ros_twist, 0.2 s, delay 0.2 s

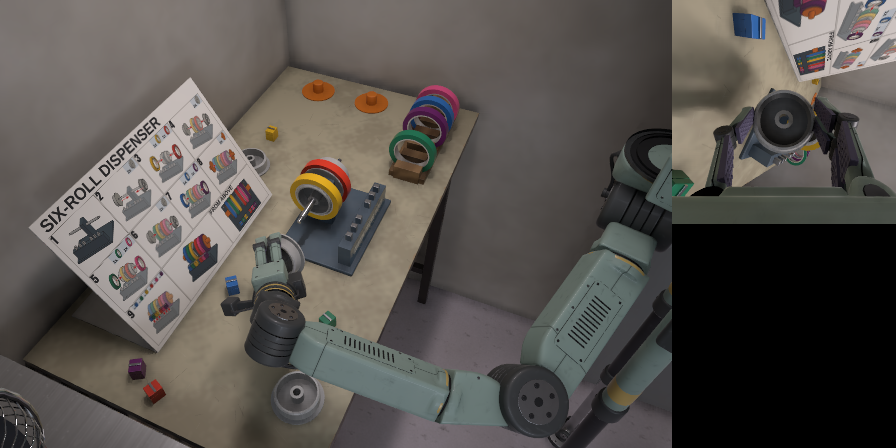R 671 394 88, 66 -58 -48, 48 -17 86, 74. Base. Camera 180 765 864, 45 -49 -74, -74 -67 -1

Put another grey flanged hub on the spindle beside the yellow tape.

twist: {linear: {x: 0.026, y: -0.073, z: 0.017}, angular: {x: -0.53, y: 0.01, z: 0.16}}
gripper: {position: 0.065}
cmd_vel: {linear: {x: 0.000, y: 0.000}, angular: {z: 0.00}}
